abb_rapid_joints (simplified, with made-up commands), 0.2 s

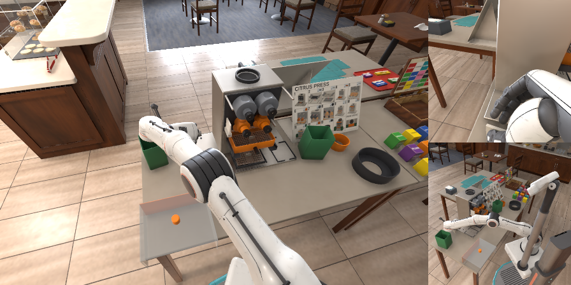R joints -56 70 47 -74 78 127, 662 570 70, 43 26 -86, 52 -86 0, 20, tips 22 46 177, 33 87 178, 9 88 178, -14 57 93, -30 56 84. Torso joints 501. Base. Camera 16 187 826, 63 23 -74, 34 -94 0
MoveAbsJ [-56.2,69.6,47.4,-73.5,77.6,127.2], v10, fine, tool0;
g_MoveTo 20.3;
Set_thumb [21.6,46.2,176.7];
Set_index [33.2,87.3,178.0];
Set_middle [9.1,88.3,177.7];
Set_ring [-14.4,57.5,93.4];
Set_little [-30.1,55.7,84.4];
Set_torso [501.4];
Set_base [0.0,0.0,0.0];

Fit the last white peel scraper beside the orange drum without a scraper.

MoveAbsJ [-56.1,71.4,46.6,-73.6,76.6,128.5], v100, fine, tool0;
g_MoveTo 12.1;
Set_thumb [21.5,49.4,176.7];
Set_index [33.2,82.1,178.0];
Set_middle [9.1,83.2,177.7];
Set_ring [-14.6,57.5,93.1];
Set_little [-30.0,56.0,84.1];
Set_base [0.0,0.1,0.0];
